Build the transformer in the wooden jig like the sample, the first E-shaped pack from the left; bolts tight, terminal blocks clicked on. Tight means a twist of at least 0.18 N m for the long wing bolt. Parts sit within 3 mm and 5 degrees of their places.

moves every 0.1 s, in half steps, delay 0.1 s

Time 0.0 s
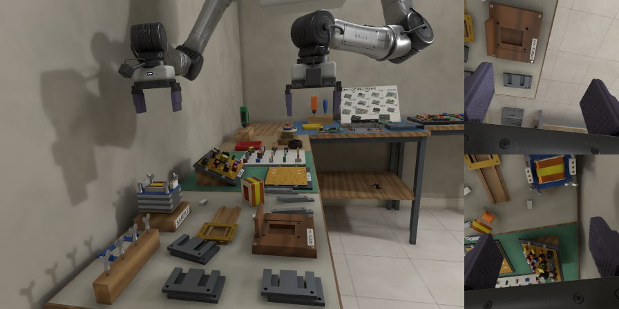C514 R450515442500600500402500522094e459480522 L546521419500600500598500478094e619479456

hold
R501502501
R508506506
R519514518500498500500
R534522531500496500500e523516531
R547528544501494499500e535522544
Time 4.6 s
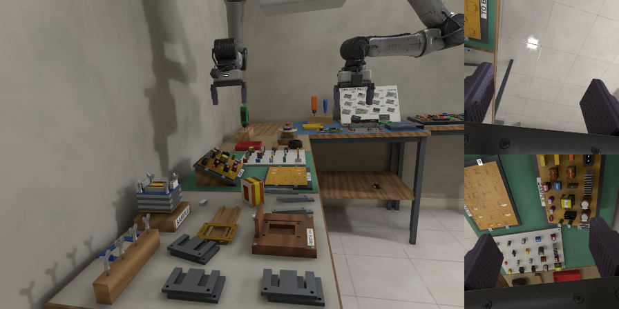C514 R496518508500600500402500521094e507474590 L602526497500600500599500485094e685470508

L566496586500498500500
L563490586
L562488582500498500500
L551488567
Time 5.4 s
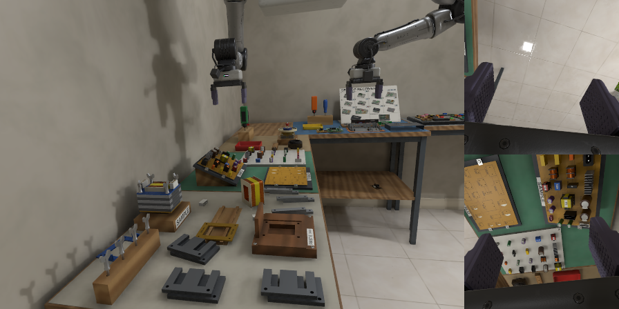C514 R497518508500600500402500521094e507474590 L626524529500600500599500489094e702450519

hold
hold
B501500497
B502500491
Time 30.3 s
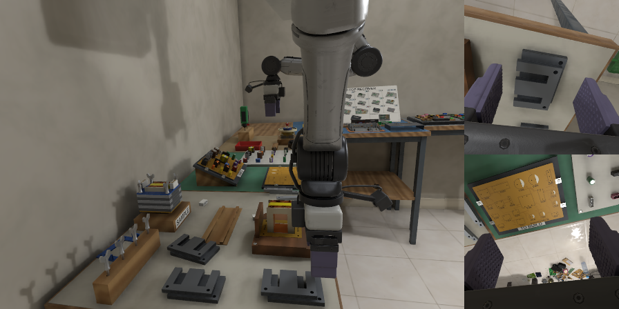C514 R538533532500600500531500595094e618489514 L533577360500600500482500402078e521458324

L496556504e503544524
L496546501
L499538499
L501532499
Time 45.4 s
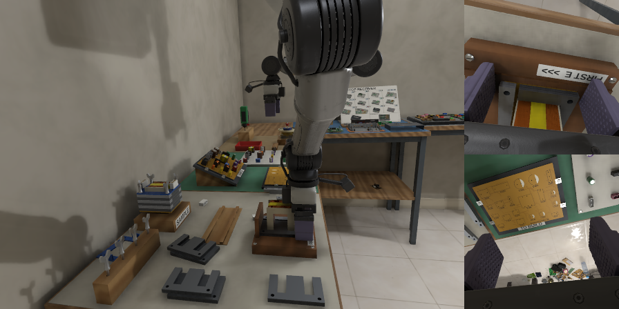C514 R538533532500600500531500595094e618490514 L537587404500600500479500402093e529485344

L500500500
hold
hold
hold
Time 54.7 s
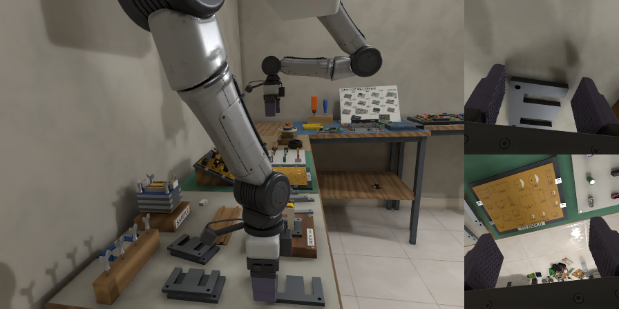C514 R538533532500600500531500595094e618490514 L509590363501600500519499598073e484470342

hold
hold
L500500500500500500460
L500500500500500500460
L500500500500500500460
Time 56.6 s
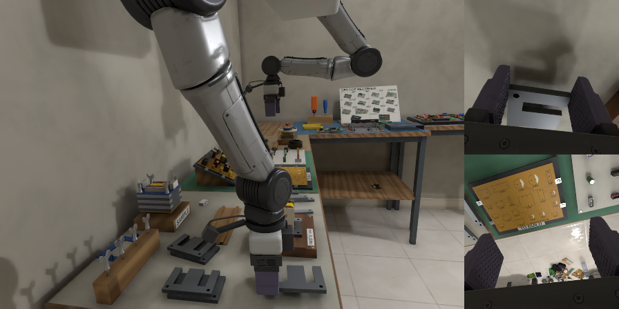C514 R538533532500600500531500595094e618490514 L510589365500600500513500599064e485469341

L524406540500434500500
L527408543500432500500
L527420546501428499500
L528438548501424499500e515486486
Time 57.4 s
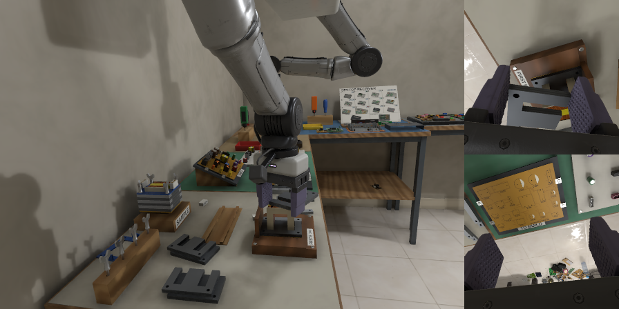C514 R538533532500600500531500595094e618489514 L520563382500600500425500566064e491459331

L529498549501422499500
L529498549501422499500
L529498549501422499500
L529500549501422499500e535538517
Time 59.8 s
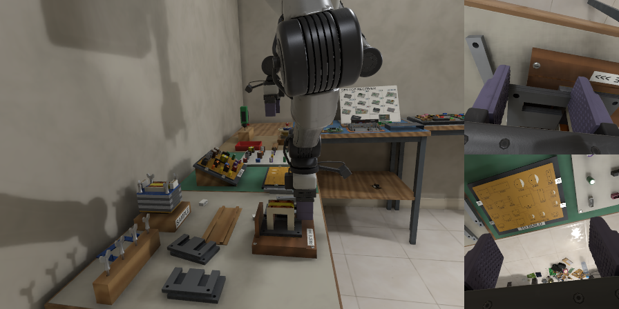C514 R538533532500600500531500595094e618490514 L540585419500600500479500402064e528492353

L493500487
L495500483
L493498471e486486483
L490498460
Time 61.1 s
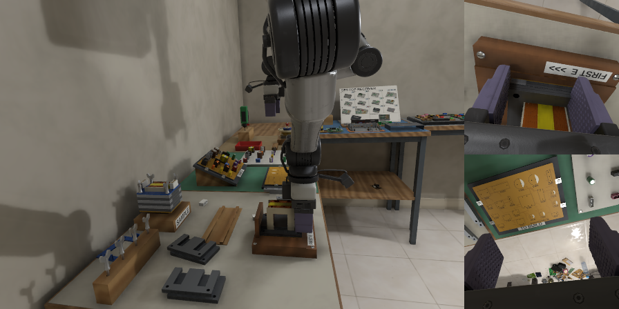C514 R538533532500600500531500595094e618489514 L537585406500600500479500402064e524486345

L500500500500500500506
hold
hold
hold
hold
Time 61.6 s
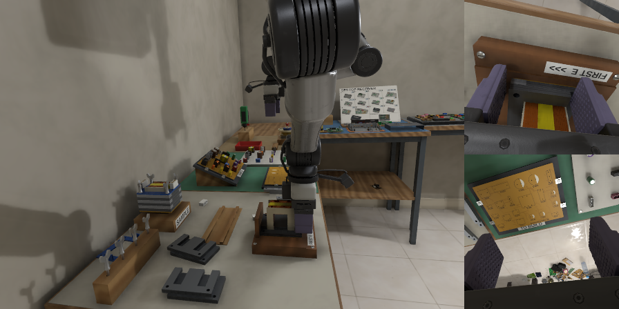C514 R538533532500600500531500595094e618489514 L537585406500600500479500402070e524486345

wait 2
L511484498
L526468498500500500482
L536466513500496500500
L536474535500492500500
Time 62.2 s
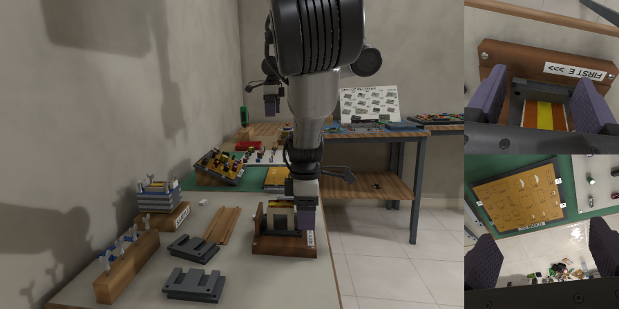C514 R538533532500600500531500595094e618489514 L539582406500600500479500402070e526485344

L534486566500486500500e531528534
L532494587500482500500e536540554
L533500600500480500500e544546565
L535500602500480500500e548542570
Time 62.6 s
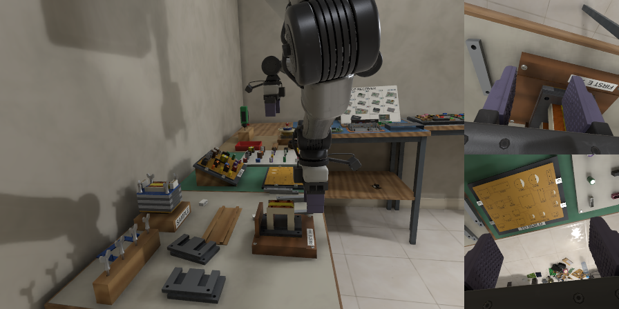C514 R538533532500600500531500595094e618489514 L546579417500600500488500401052e532489350

L529500585500484500500
L520498563500488500500
L510500532
hold
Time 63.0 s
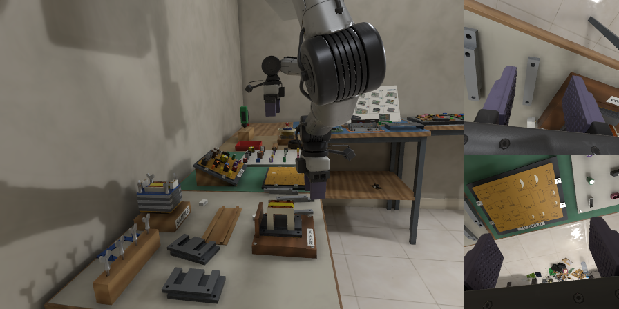C514 R538533533500600500531500595094e618489514 L552579434500600500499500400052e541496363

L500500500
hold
L500504500501500499473
L499524499
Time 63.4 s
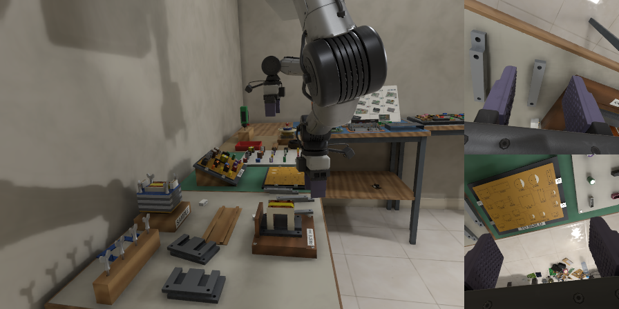C514 R538533532500600500531500595094e618489514 L552578436500600500500500400052e541497364

L496546498500498500500
L497552500
L499546501e494512522
L500538500
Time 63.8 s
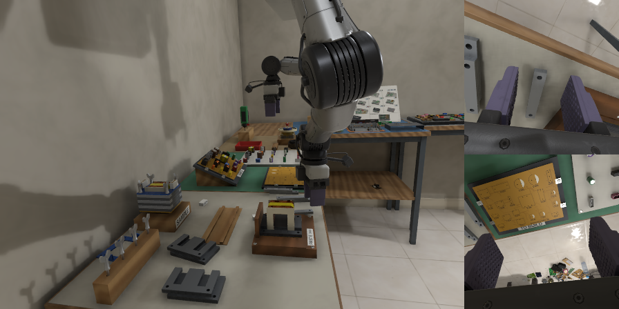C514 R538533532500600500531500595094e618489514 L552586436500600500501500400044e541498367

L497532500
L500518500
hold
hold
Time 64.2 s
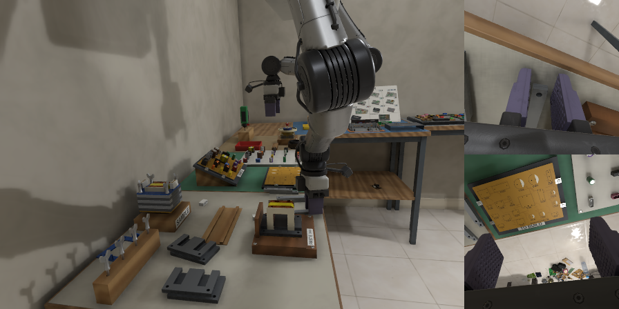C514 R538533532500600500531500595094e618489514 L552592436500600500501500400025e540500370

L501500499500500500475
hold
hold
hold
hold
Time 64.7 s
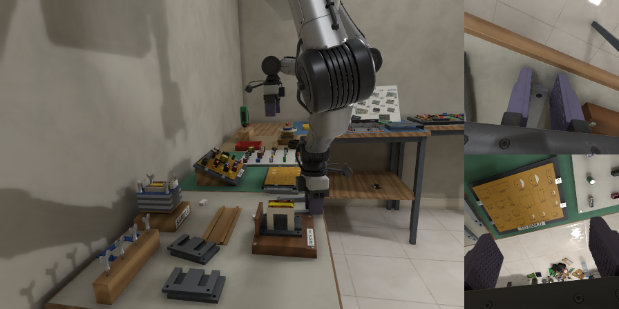C514 R538533532500600500531500595094e618489514 L552592436500600500501500400019e541500370

hold
hold
hold
L500476500
L500450500
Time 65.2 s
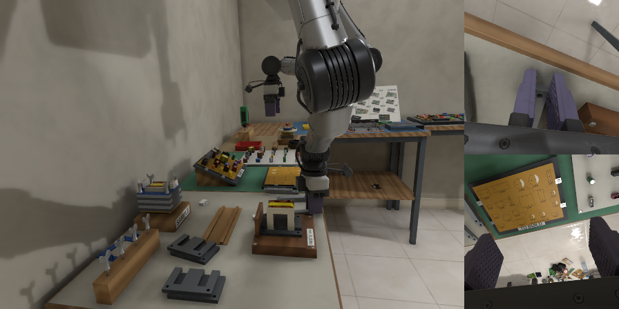C514 R538533532500600500531500595094e618489514 L552592436500600500501500400015e541500370

L499424496
L495410488500502500500e493478452
L488404473500506500500e484470441
L482408454500508500500e476462433
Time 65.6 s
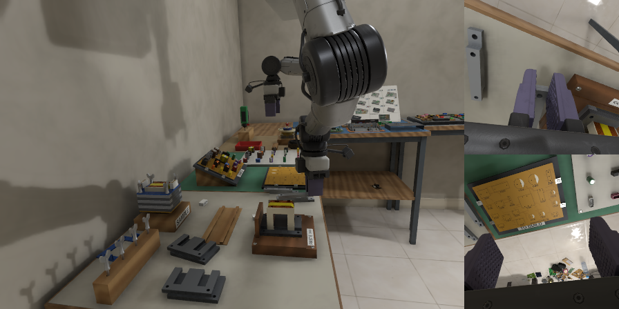C514 R538533532500600500531500595094e618489514 L552579435501600500501500400015e541496363

L475420435500510500500e469454425
L472434423500512500500e459448421
L468450413499512499500e452440422
L464466405499514499500e446432424
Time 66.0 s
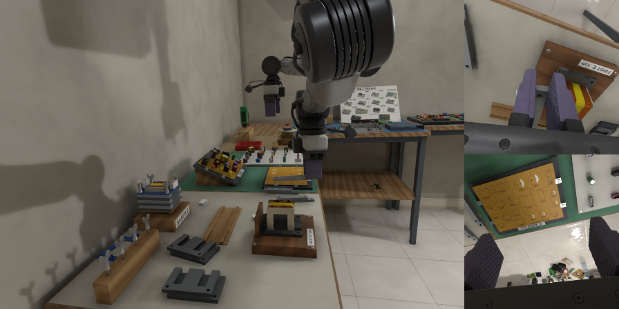C514 R538533532500600500531500595094e618490514 L547560421501600500493501400015e535487348

L461484402500514500500e443430433
L462502404500514500500
L468528415499512499500
L476554433499510499500
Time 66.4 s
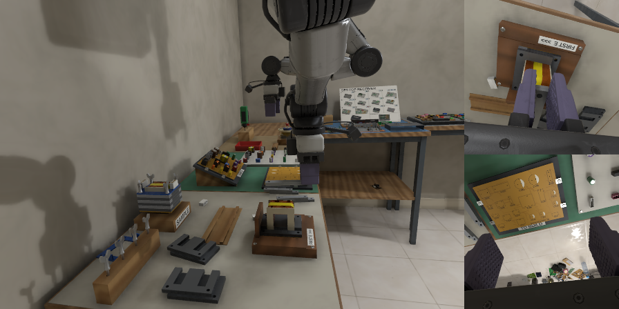C514 R538533532500600500531500595094e618489514 L540558404502600500484500401015e523473333

L484578460500506500500
L495590483
L499582499
L501560501
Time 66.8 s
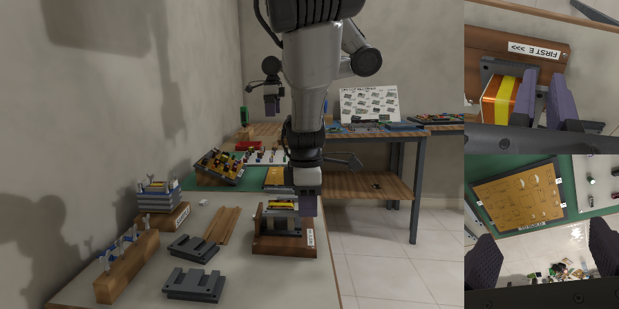C514 R538533532500600500531500595094e618489514 L536572394503600499479500402015e521473333

L500530500
L499510499
hold
hold
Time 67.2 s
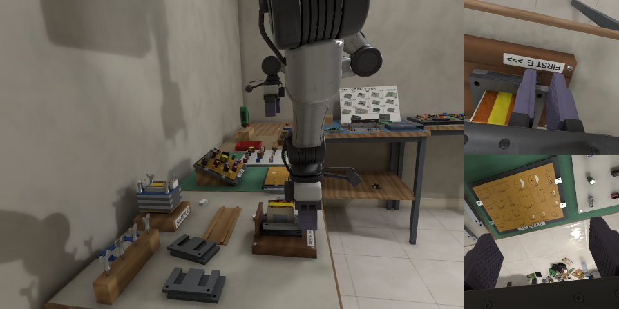C514 R538533532500600500531500595094e618489514 L537580394503600499479500402015e523478337

L497508506e491508508
L493518510e491514514
L490516512500502500500e494514511
L493506510500502500510
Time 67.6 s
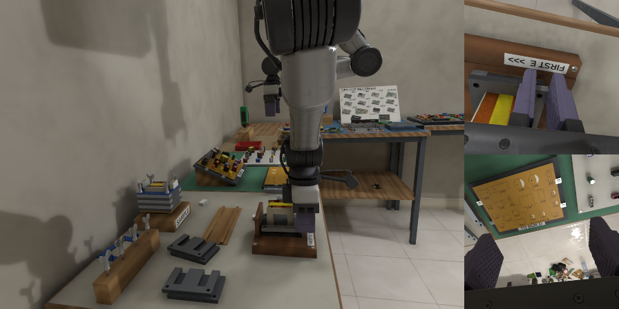C514 R538533532500600500531500595094e618489514 L535583396502600499479500402015e522479338

L496500504500500500507
L497500503
hold
hold
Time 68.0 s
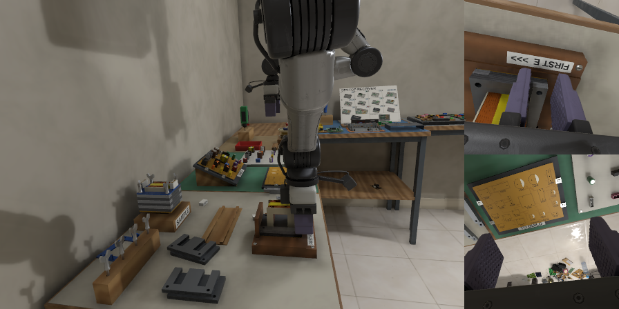C514 R538533532500600500531500595094e618490514 L535583396503600499479500402025e521480339

hold
hold
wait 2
L513482496
L524464494500500500540
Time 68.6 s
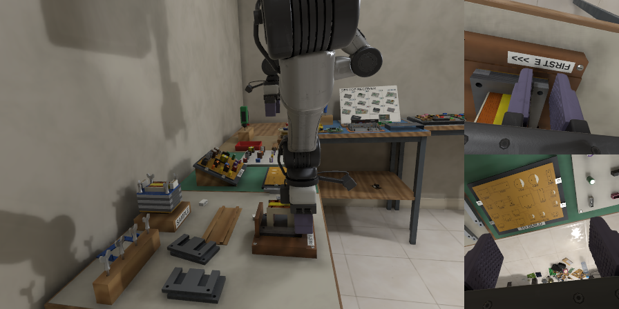C514 R538533532500600500531500595094e618490514 L535583396502600500479500402022e521480339

L522444488500500500540
L501436483500500500540
L468440475500500500540
L445456464500500500540
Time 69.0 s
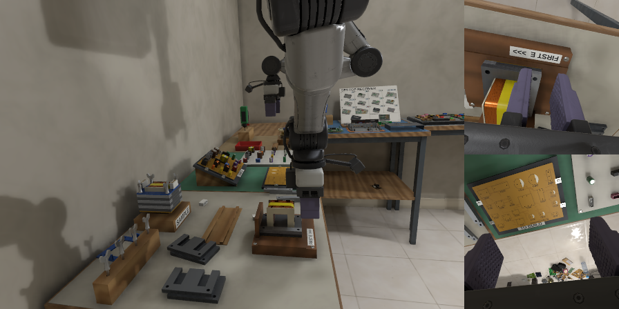C514 R538533532500600500531500595094e618490514 L537571394502600500479500402028e522474334

L424478456501500501540
L411498451501500501536
L404514447
L404522447
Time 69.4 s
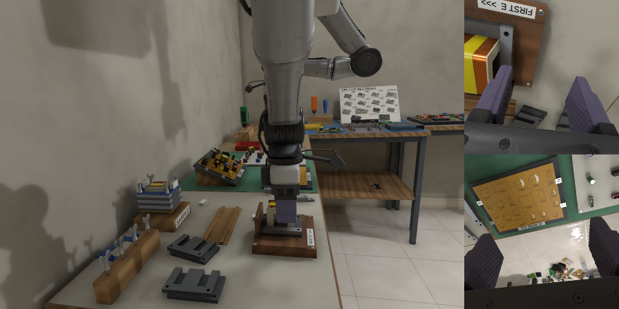C514 R538533532500600500531500595094e618490514 L521568385502600500479500402064e513465328

L404526447499498501500e453478497
L404526447
L407526447
L411526449501500501500
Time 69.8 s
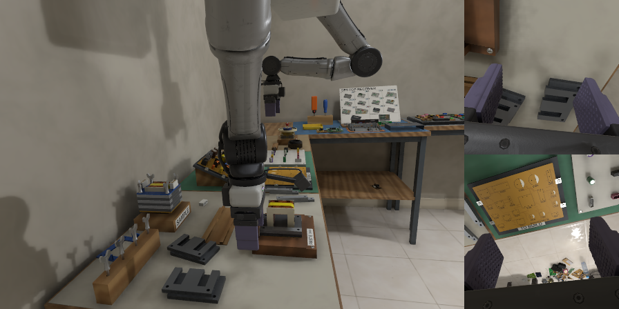C514 R538533532500600500531500595094e618490514 L502573373501600500480500402078e503460327

L426522459
L444516470
L471508483
hold
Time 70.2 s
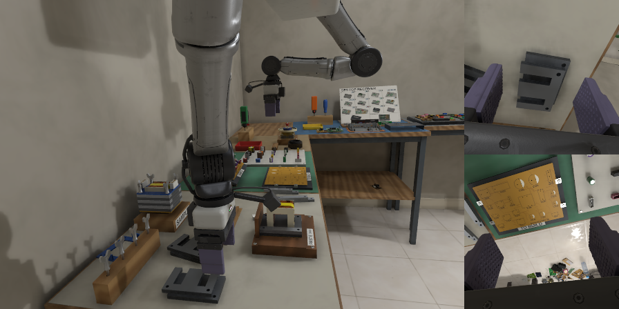C514 R538533532500600500531500595094e618490514 L489577366500600501480501402078e498459328

hold
hold
L499526501499500501495
L497548500
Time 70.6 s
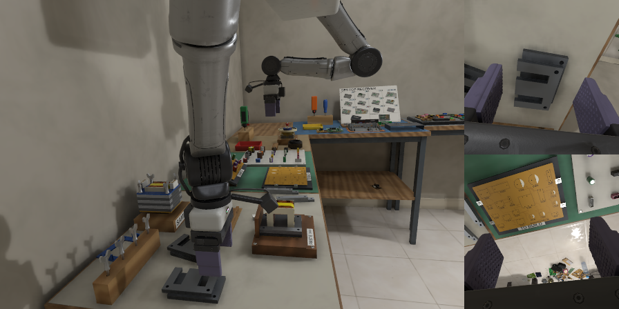C514 R538533532500600500531500595094e618490514 L487577365500600500480500402078e498459328

L498556504
L497546500
L497538500
L500532500
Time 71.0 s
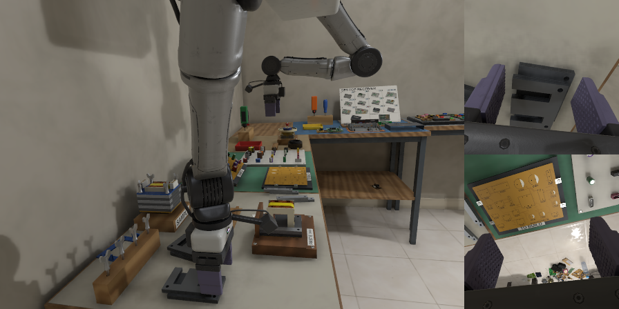C514 R538533532500600500531500595094e618490514 L487588365500600500480500402073e499467333

hold
L500506500
hold
L500500500500500500460
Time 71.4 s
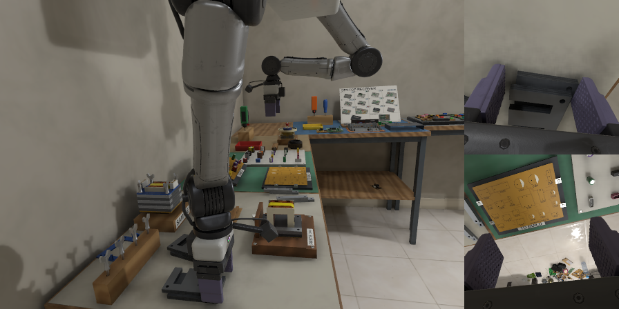C514 R538533532500600500531500595094e618490514 L487591365500600500480500402073e499470335

L501500501500500500460
L500500500500500500460
hold
L500500500500500500460
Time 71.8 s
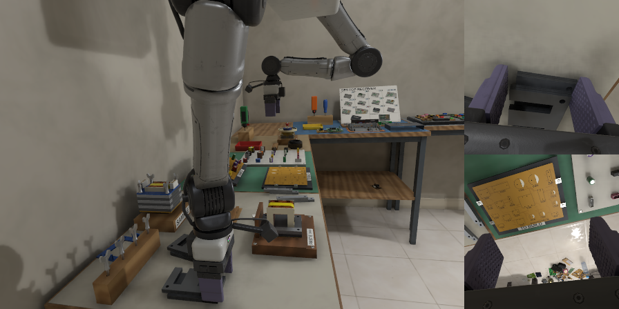C514 R538533532500600500531500595094e618490514 L487591365500600500480500402064e499470335

L500500500500500500490
L500500500500500500490
L500500500500500500490
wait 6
L508478503
L519452509
L540432517
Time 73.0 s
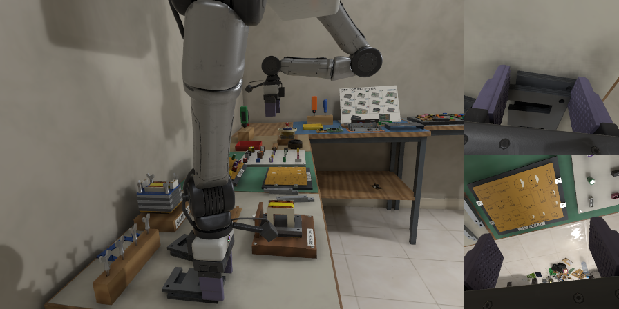C514 R538533532500600500531500595094e618490514 L487591365500600500480500402064e499469334

L560424526e514452465
L579430535
L588440541
L595450546
